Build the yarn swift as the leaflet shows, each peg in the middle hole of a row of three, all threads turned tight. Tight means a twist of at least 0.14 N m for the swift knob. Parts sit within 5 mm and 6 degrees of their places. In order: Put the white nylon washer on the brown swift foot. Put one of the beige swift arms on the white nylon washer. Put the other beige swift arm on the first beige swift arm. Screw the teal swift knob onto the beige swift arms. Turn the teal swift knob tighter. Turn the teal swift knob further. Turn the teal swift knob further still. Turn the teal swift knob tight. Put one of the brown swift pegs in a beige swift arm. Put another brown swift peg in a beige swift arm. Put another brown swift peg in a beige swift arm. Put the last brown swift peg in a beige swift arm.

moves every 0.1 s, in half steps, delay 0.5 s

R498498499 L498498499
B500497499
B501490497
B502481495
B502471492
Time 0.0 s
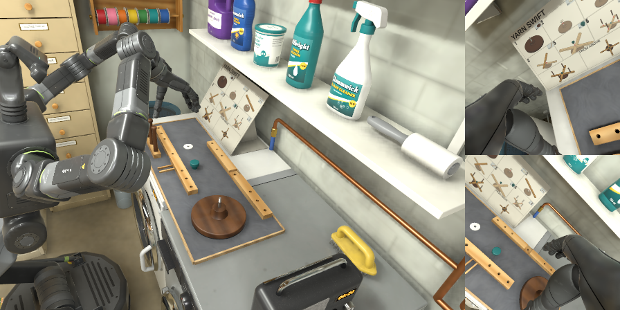C534 R466605461500600500580500559096t515488623i521606624m504606625r487607622l472604602e451596379 L430628574500600500420500440096t515512623i521394624m504394625r487393622l472396602e344621574

B503461490
B503452487
B503447486
B504441484
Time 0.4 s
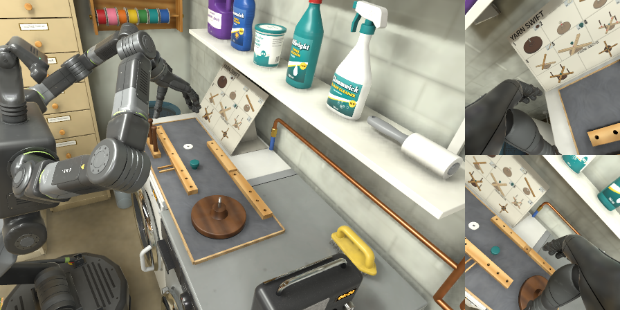C534 R468604458500600499581500559096t515488623i521606624m504606625r487607622l472604602e453596375 L433628572500600499419500441096t515512623i521394624m504394625r487393622l472396602e348621571

B504437483
B504435482
B504434482
B505434482
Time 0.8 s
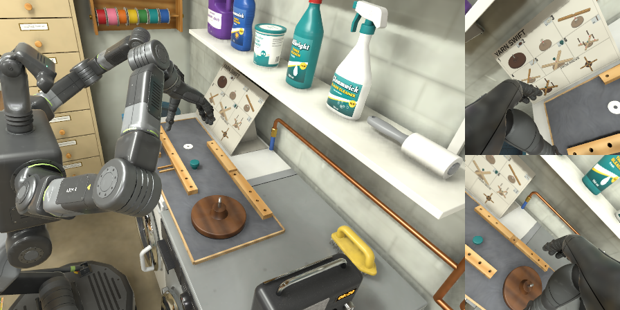C534 R482605438500600500583500556096t515488623i521606624m504606625r487607622l472604602e463597356 L451628553500600500417500444096t515512623i521394624m504394625r487393622l472396602e365621556

B504437483
B504440484
B504444485
B504451487
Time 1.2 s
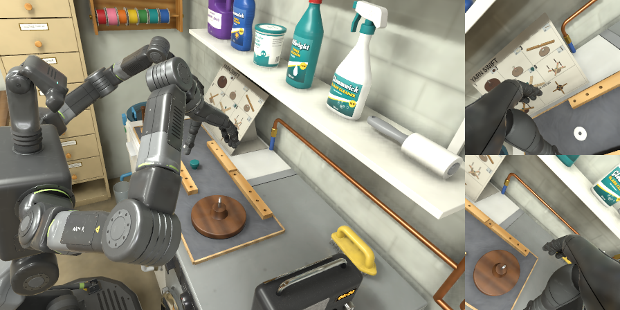C534 R499605409500600500586500551096t515488623i521606624m504606625r487607622l472604602e476596328 L474628525500600500414500448096t515512623i521394624m504394625r487393622l472396602e389621534

B503460489
B502468491
B501477493
B501486496
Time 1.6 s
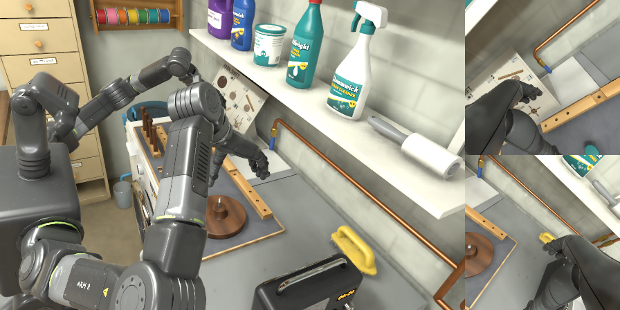C534 R516605378500600500588500547096t515488623i521606624m504606625r487607622l472604602e487596302 L497628495500600500412500453096t515512623i521394624m504394625r487393622l472396602e410621511

hold
hold
hold
hold
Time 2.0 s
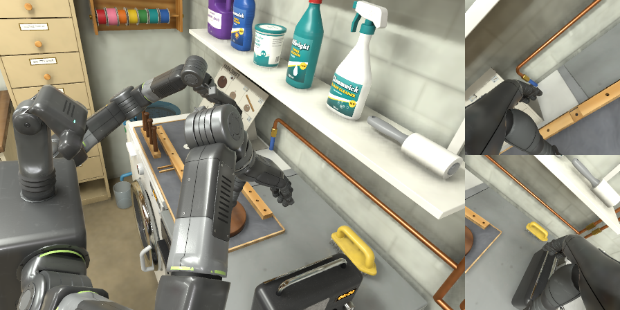C534 R522605365500600500589500545096t515488623i521606624m504606625r487607622l472604602e492596287 L505628483499600500411500455096t515512623i521394624m504394625r487393622l472396602e420621498

hold
hold
hold
hold
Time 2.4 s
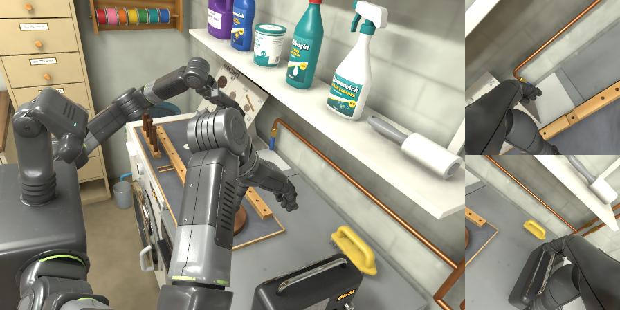C534 R522605365500600500590500544096t515488623i521606624m504606625r487607622l472604602e492596286 L506628483500600500411500455096t515512623i521394624m504394625r487393622l472396602e422621497

E501500
E514499
E541498
E574497
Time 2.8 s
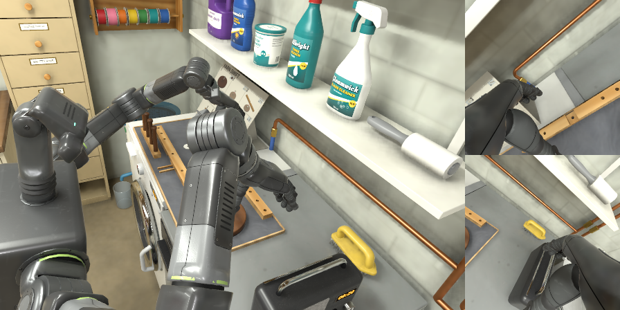C534 R522605364500600500590500544096t515488623i521606624m504606625r487607622l472604602e492596286 L506628482500600500411500455096t515512623i521394624m504394625r487393622l472396602e422621497

E597496
E602495
E586496
E555497
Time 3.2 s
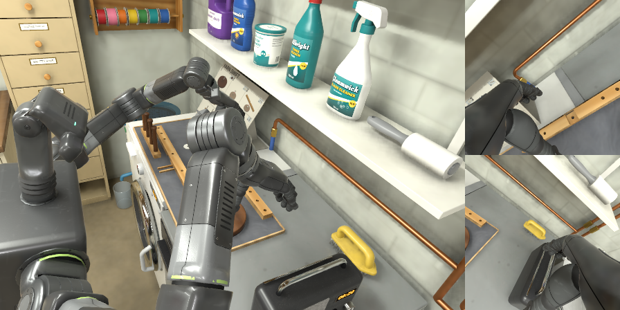C534 R522605364500600500590500544096t515488623i521606624m504606625r487607622l472604602e492596286 L506628482500600500411500455096t515512623i521394624m504394625r487393622l472396602e422621497

hold
hold
hold
hold
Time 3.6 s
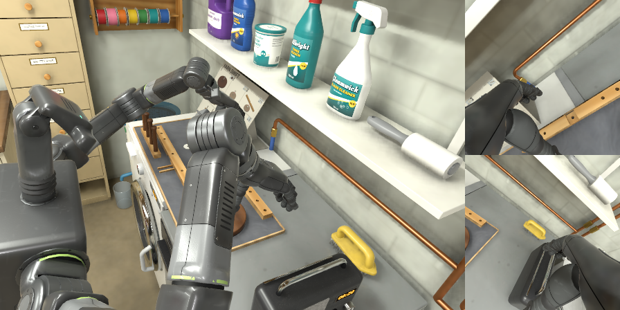C534 R522605364500600500590500544096t515488623i521606624m504606625r487607622l472604602e492596286 L506628482500600500411500455096t515512623i521394624m504394625r487393622l472396602e422621497

hold
hold
hold
Li499500500m500508500r500503501
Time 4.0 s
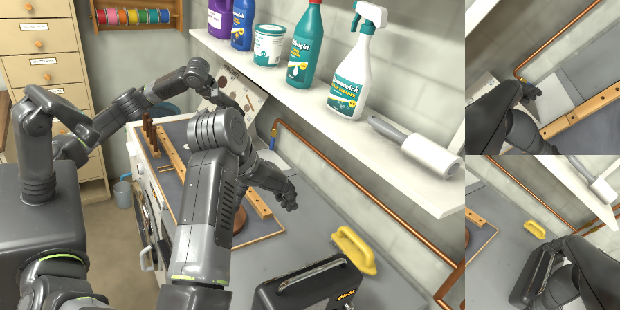C534 R522605364500600500590500544096t515488623i521606624m504606625r487607622l472604602e492596286 L506628482500600500411500455096t515512623i521394624m504394625r487393622l472396602e422621497

Li497500500m500530494r500525500l501510505
Li495500500m501553474r501555484l504540505
Li495500500m502551453r502559458l507562483
Lm502530457r502538446l506552457
Lr501512463l503524456
Lr501501485l500502475
Lm500500498r500499497l500499491
Lr500500498l500499497
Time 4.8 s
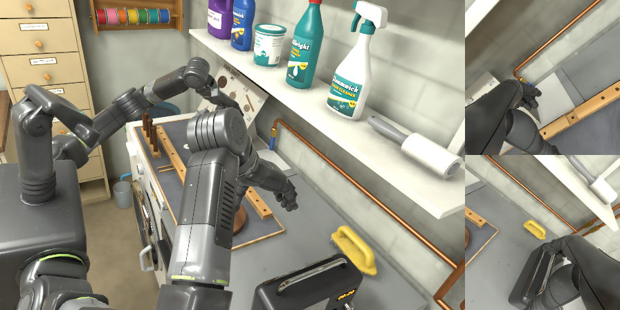C534 R522605364500600500590500544096t515488623i521606624m504606625r487607622l472604602e492596286 L506628482500600500411500455076t515512623i516395624m505447599r488448605l476438606e422621497

Ll501500498
R499498496 L496500501t500497501i500508502
R505498482 L485510516500496500500t500492502i500514502
R513498467 L474526534500490500500t500489501i500516497
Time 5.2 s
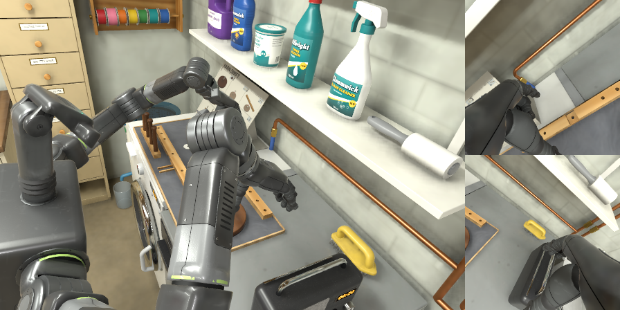C534 R522605364500600500590500544096t515488623i521606624m504606625r487607622l472604602e492596286 L506628482500600500411500455072t515512623i515395624m506457575r490460568l478461562e422621497

R523498448 L458540553500484500500t500488500i500512493
R530498437 L448550565500480500500t500491498i500510486
R533498428 L441556573500478500500t500491493i500504492
R533498426 L441558576500476500500t500488486i500504493
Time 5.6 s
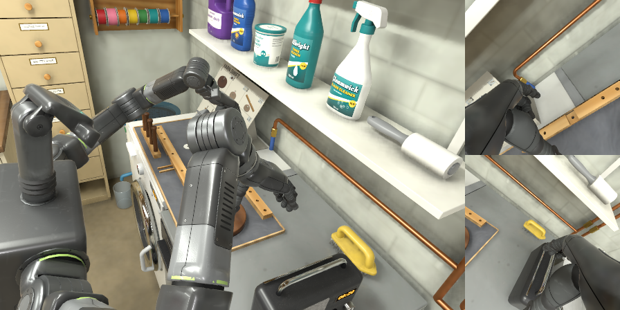C534 R523605363500600500590500544096t515488623i521606624m504606625r487607622l472604602e492597285 L505629483500600500411500455065t515509624i515402625m506456574r490460566l479461560e421621497

R533498426 L443558574500476500500t501488490i500502500l500500499
R534498427e484522469 L443558574500478500500t500489501i501511495m500500498r500499498l500500498e428526518
R533498431 L443558574500478500500t499502500i500501496m500500501r501500500l500500499e430524514
R530496434 L441558576500478500500t499501496i500499500m500500501e427522511
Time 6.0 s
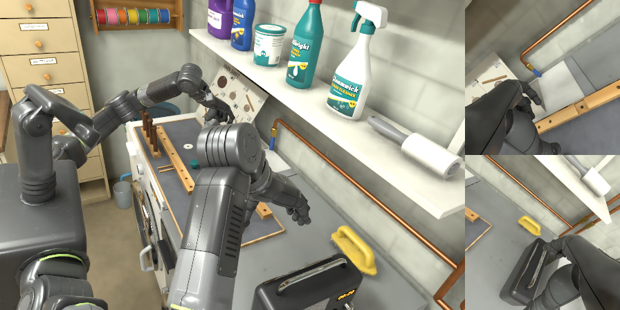C534 R529605350500600500590500544096t515488623i521606624m504606625r487607622l472604602e491602279 L495640497500600500418500442041t516493621i515418613m506456574r490460566l479461560e410628503

R523498448 L441560576500476500500t500503493i500495499m500500501r500500501l500500501
R517498461 L441560576500476500500
R508498479 L444562576500476500500t500500497
L446564572500478500500t500500498
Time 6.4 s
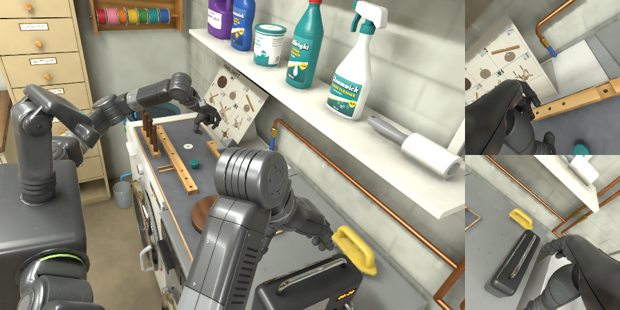C534 R535605338499600500590500544096t515488623i521606624m504606625r487607622l472604602e488607273 L486650509500600500427500432027t516483616i516426609m506456573r490460565l479461559e397633507

R499498498 L452570561500482500500
L462572547500486500500
L477564525
L489550509503496500500
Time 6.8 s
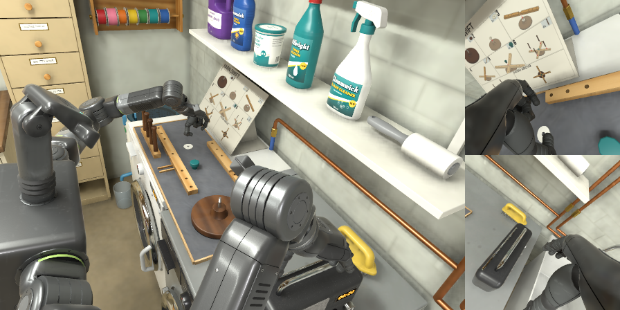C534 R539605329500600500590500545096t515488623i521606624m504606625r487607622l472604602e487609270 L475662524500600500438500421032t516485609i516421608m506456574r490460566l478461560e384638508

L497528500
L499510498
hold
hold
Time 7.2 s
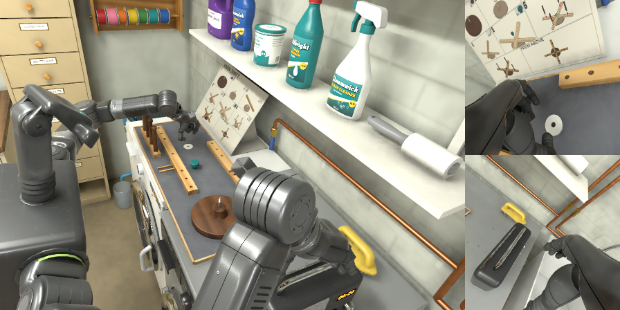C534 R539605329500600500590500544096t515488623i521606624m504606625r487607622l472604602e487609270 L468676534500600499446499416031t516485608i516421608m506456574r490460566l478461560e376641508

hold
hold
R496496498 L499496498
L499494498
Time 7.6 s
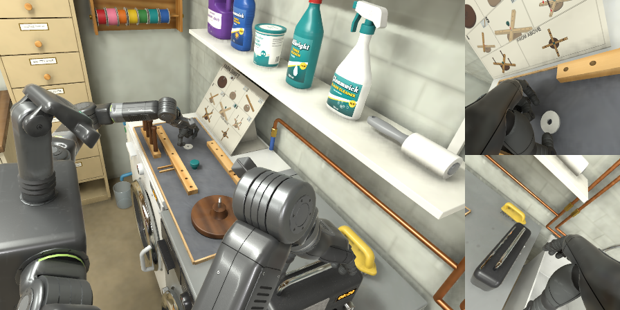C534 R539605329500600500590500544096t515488623i521606624m504606625r487607622l472604602e487609270 L468680534500600500447500415031t516485608i516421608m506456574r490460566l478461560e376642507

hold
R497498497
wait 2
L499500498
L499506498
L497510500
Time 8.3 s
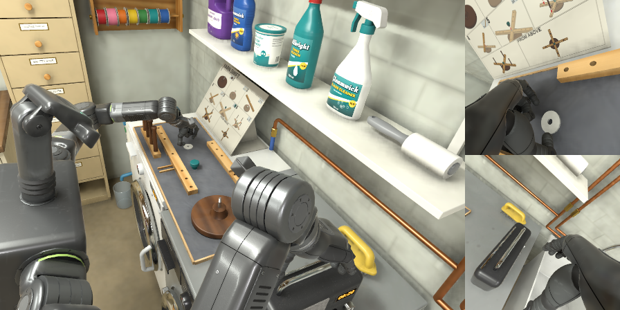C534 R539604329500600500590500544096t515488623i521606624m504606625r487607622l472604602e487609270 L468679534500600500447500415031t516485608i516421608m506456574r490460566l478461560e376642507

L498512501
L498510501
L499510498
L499510498
L499510498
L497510500
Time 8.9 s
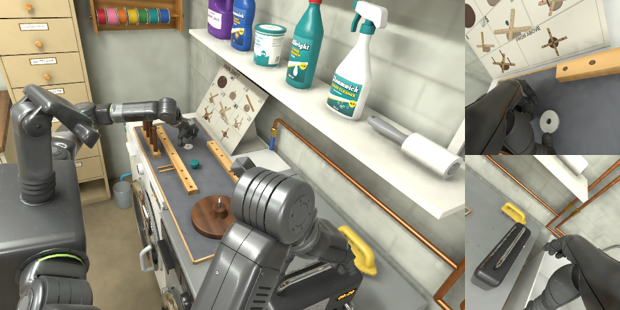C534 R539604329500600500590500544096t515488623i521606624m504606625r487607622l472604602e487609270 L468681534500600500447500415031t516485608i516421608m506456574r490460566l478461560e376642507

L499510498
L499512498
L499510498
L497506500
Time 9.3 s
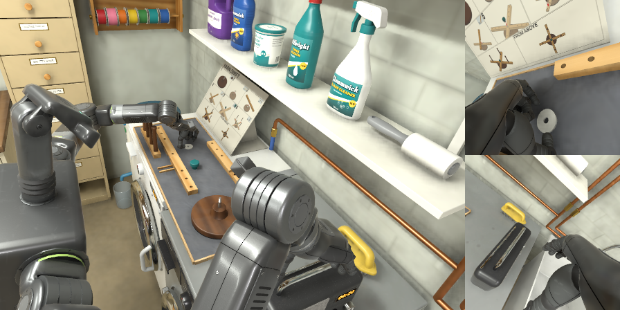C534 R539604329500600500590500544096t515488623i521606624m504606625r487607622l472604602e487609270 L468684534500600500447500415031t516485608i516421608m506456574r490460566l478461560e376643507

L499498498
hold
hold
hold
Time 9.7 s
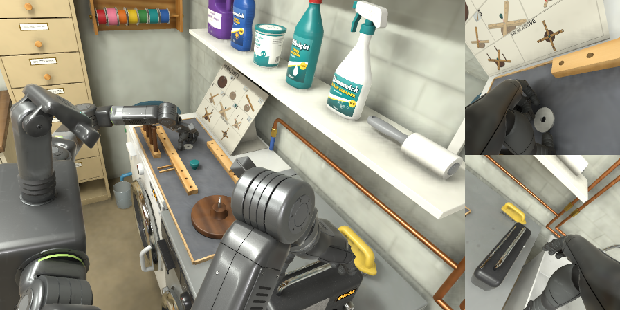C534 R539604329500600500590500544096t515488623i521606624m504606625r487607622l472604602e487609270 L468686534500600500447500415032t516485607i516421608m506456574r490460566l478461560e375643507

hold
hold
L497498500t501497499i500503499
Lt501495499i500505500
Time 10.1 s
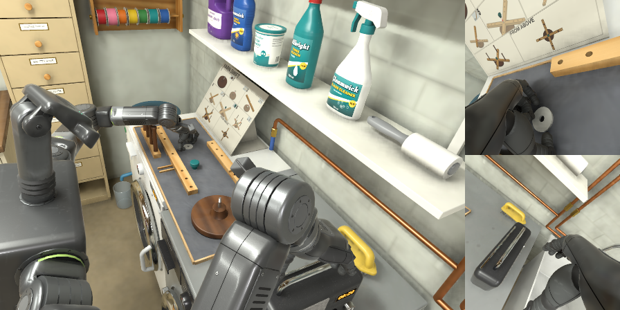C534 R539604329500600500590500544096t515488623i521606624m504606625r487607622l472604602e487609270 L468686534500600500447500415031t516485607i516421608m506456574r490460566l478461560e375643507

hold
Lt501495500i501505500
Li501505500
Li500505500
Li500502500
L500500500t499501499i500502499m500500499r500500499l501500499
Lt499499499i500503499m500500497r500500497l501500497
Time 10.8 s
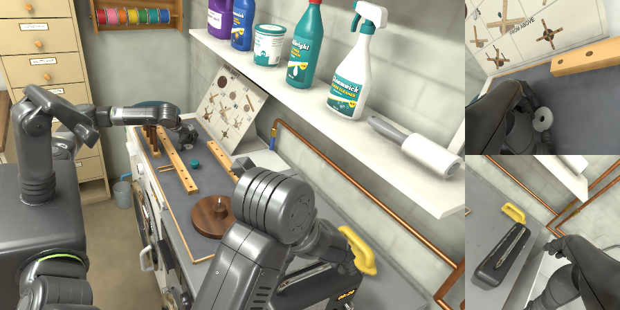C534 R539604329500600500590500544096t515488623i521606624m504606625r487607622l472604602e487609270 L468686534500600500447500415025t516481606i516425608m506456574r490460566l478461560e375643507

L499500498
Lt500496499i500504499m500500497r500500497l501500497
Li501505499m500500497r500500497l500500498
Lt500497499i500504499m500500497l500500498
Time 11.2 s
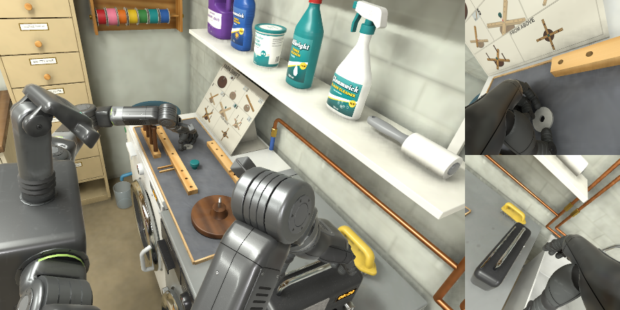C534 R539604329500600500590500544096t515488623i521606624m504606625r487607622l472604602e487609270 L468686534500600500447500415021t517479607i517429608m506456574r490460566l479461559e375643507

Lt500498499i500503499m500500497r500499498l500499499
L497502500l500499499
Lt500497499i500504499r500499499l500499499
Li501505499m500500499r500499498
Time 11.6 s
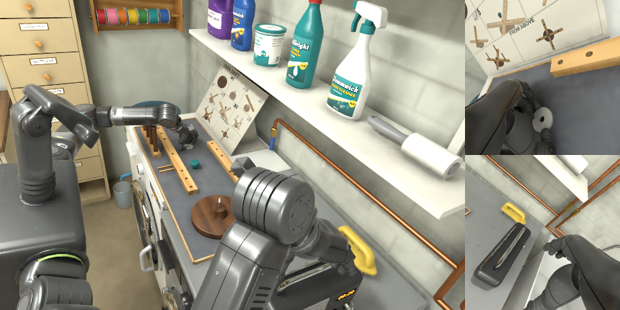C534 R539604329500600500590500544096t515488623i521606624m504606625r487607622l472604602e487609270 L468686534500600501447500415021t516479607i517429608m506456570r490460562l479461556e375643507

Lm500499498l500499499
Ll500499499
Lm500499498r499499499l500499499
L500492500m500500499
L500480500
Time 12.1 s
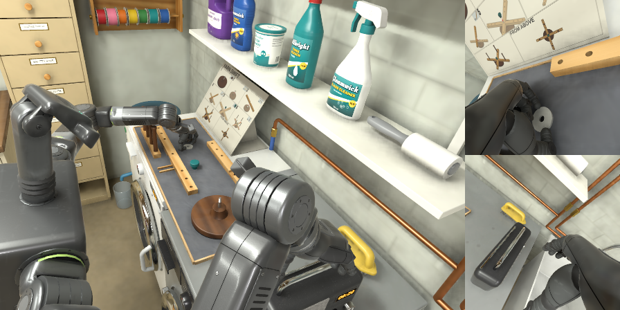C534 R539604329500600500590500544096t515488623i521606624m504606625r487607622l472604602e487609270 L468686534500600501447501415021t517479606i517429608m506456567r490458559l478460554e375644507

L500464494499502498500r500500499
L504454483t500498499i500504499m500500501r500501500l501501500
L513452460500506500500m500501502r500501501l501501501
L526454429500512500500r500501502
L534462406500518500500m500500502l500500501
L538470392500520500500
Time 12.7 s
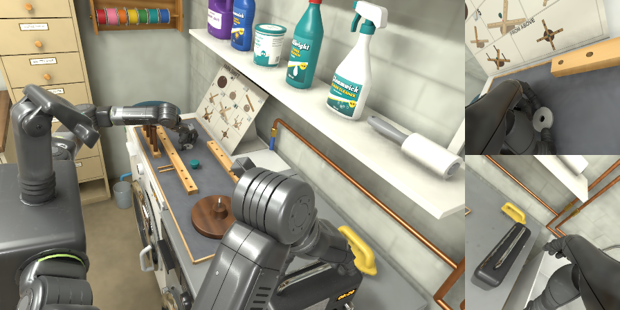C534 R539604329500600500590500544096t515488623i521606624m504606625r487607622l472604602e487609270 L468684534500600500447500415022t517479607i517429608m506455565r490458558l478459553e375643507

L540476388500520500500e547496502
L541478386500520500500
L541478386500520500500
L542478384498520501500l501500501
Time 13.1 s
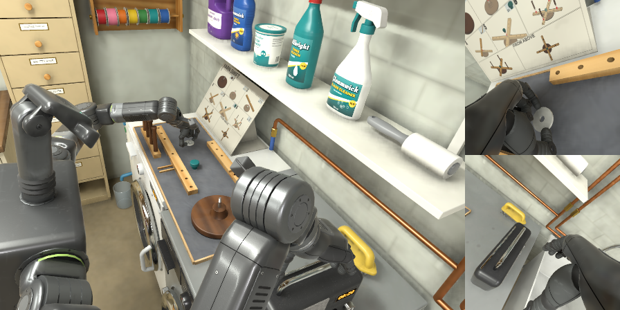C534 R539604329500600500590500544096t515488623i521606624m504606625r487607622l472604602e487609270 L471676525500600500442500418021t517479607i517429608m506456567r490459559l479460554e379642508

L540476388500520500500
L540476385500522500500e577492488
L540478385500522500500e579488484
L540478385498520501500
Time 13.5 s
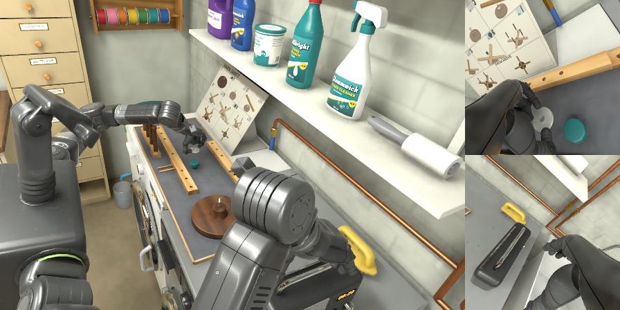C534 R539604329500600500590500544096t515488623i521606624m504606625r487607622l472604602e487609270 L479671503500600500432501427021t517479607i517429608m506456568r490459560l478459554e390642508

L540478385497520500500
L540478388499520498500
L540478388499520498500
L540478388500520500500e589482453
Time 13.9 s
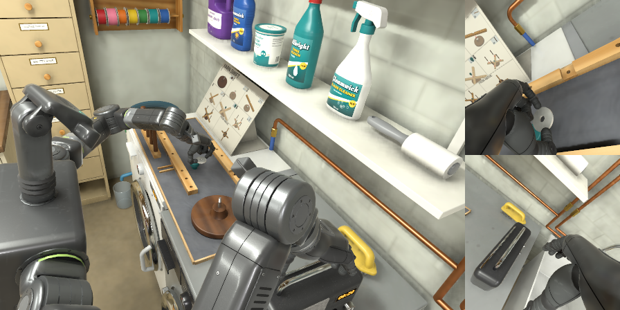C534 R539605329500600500590500544096t515488623i521606624m504606625r487607622l472604602e487609270 L487667481500600501422501437021t517479607i517429608m506456568r490459560l479459555e405641505

L538480392500520500500e583480449
L535484400500518500500e573482449
L528492420499516498500
L518506444499510498500
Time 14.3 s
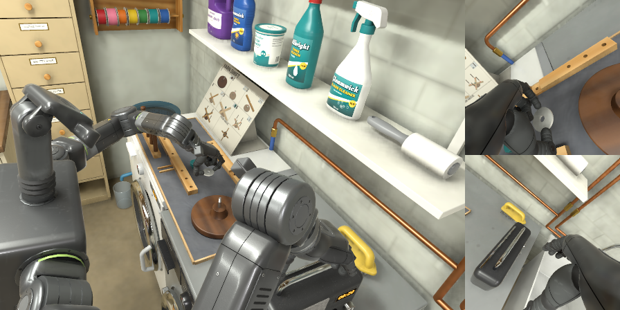C534 R539605329500600500590500544096t515488623i521606624m504606625r487607622l472604602e487609270 L495663459500600500414500448021t517479607i517429608m506456568r490459560l479459555e422639498

L507510472499506498500
hold
L499500498
hold
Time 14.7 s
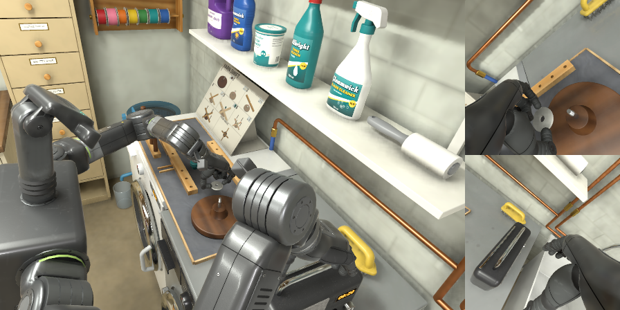C534 R539604329500600500590500544096t515488623i521606624m504606625r487607622l472604602e487609270 L503660438500600500409500460021t517479607i517429608m506456568r490459560l479459555e437636489

hold
hold
hold
L497498503
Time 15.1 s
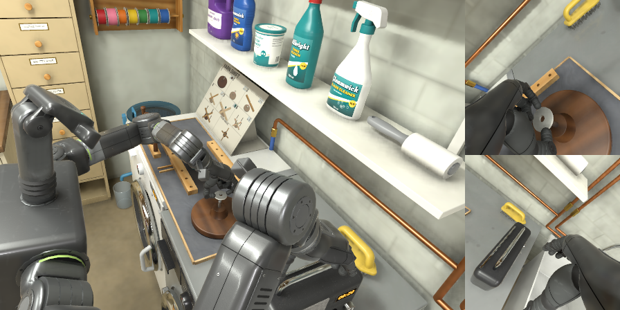C534 R539605329500600500590500544096t515488623i521606624m504606625r487607622l472604602e487609270 L505662432500600500407500463021t517479607i517429608m506456568r490459560l479459555e439637487

L495498504
hold
hold
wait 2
L497500500
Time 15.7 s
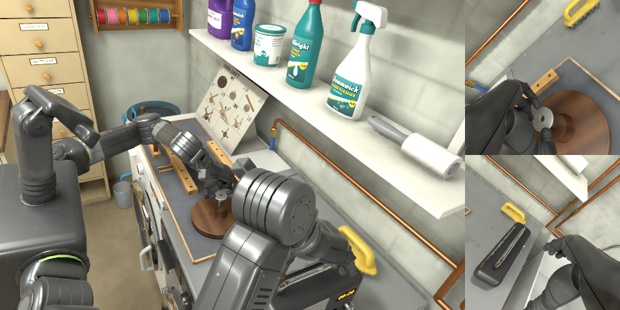C534 R539605329500600500590500544096t515488623i521606624m504606625r487607622l472604602e487609270 L505662433501600500407500463021t517479607i517429608m506456568r490459560l479459555e439637487

L496500498501498502500
L496502498
L496500498
L497504500
L496506501
L496508501
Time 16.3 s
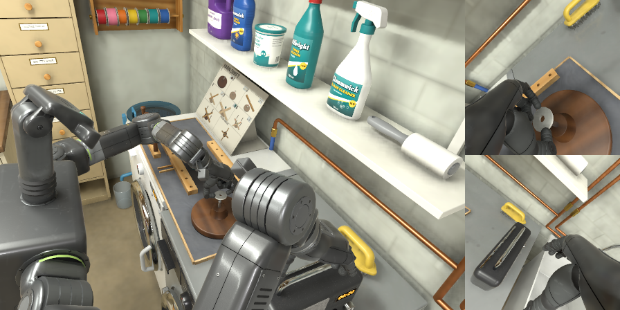C534 R539605329500600500590500544096t515488623i521606624m504606625r487607622l472604602e487609270 L505662433501600500407500463021t517479607i517429608m506456568r490459560l479459555e439637487

L497508503
L498510501
L497510500
L497508500
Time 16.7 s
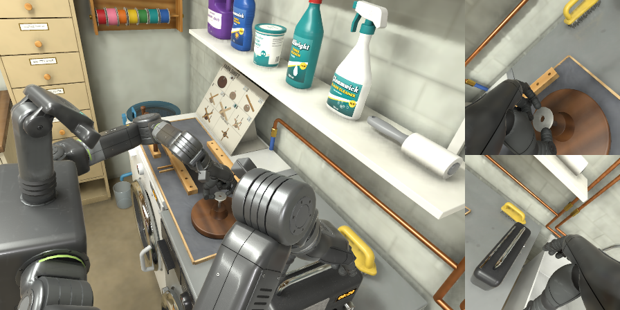C534 R539605329500600500590500544096t515488623i521606624m504606625r487607622l472604602e487609270 L505663432500600500407500462021t517479607i517429608m506456568r490459560l479459555e439637486

L497508500
L498508501
L498510501
L498508501
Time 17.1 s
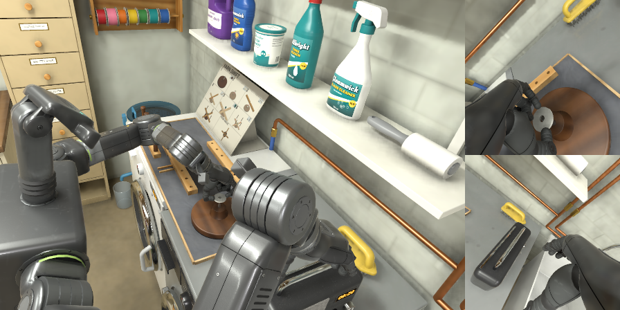C534 R539605329500600500590500544096t515488623i521606624m504606625r487607622l472604602e487609270 L505665432500600500407500462021t517479607i517429608m506456568r490459560l479459555e439639487

L496510501
L496508501493500498500
L496508501485500495500
L497506503481500493500
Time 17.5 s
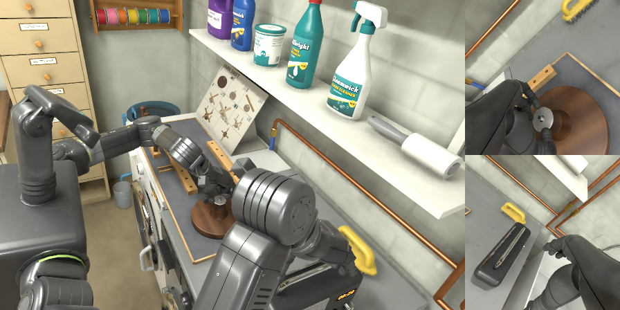C534 R539605329500600500590500544096t515488623i521606624m504606625r487607622l472604602e487609270 L505667432500600500407500462021t517479607i517429608m506456568r490459560l479459555e439640487

L495508504482500492500
L497508503489500494500
L497510500
L497508500
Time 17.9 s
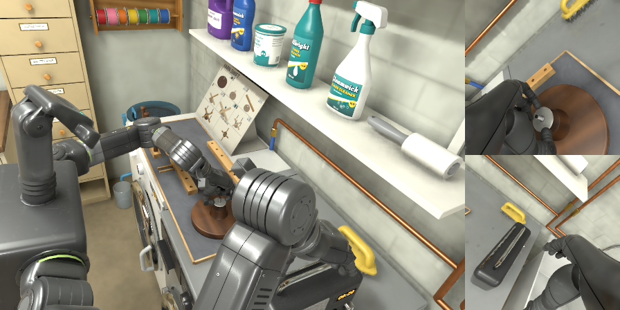C534 R539605329500600500590500544096t515488623i521606624m504606625r487607622l472604602e487609270 L505669432501600496407499462021t517478607i517429608m506456568r490459560l479459555e437642488

L497510500
L497510500
L497510500
hold
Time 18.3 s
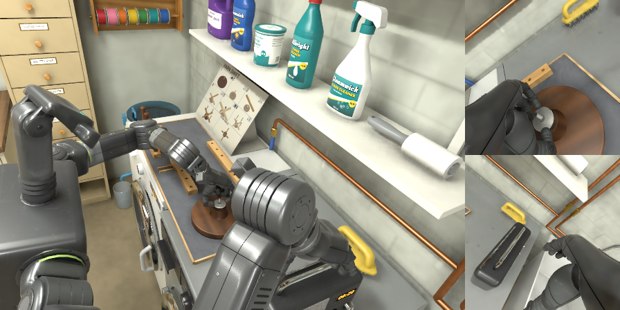C534 R539605329500600500590500544096t515488623i521606624m504606625r487607622l472604602e487609270 L505671432505599488407500463021t517478607i517429608m506456568r490459560l479459555e434646490

L496502501
hold
hold
Lt499499500i500502499
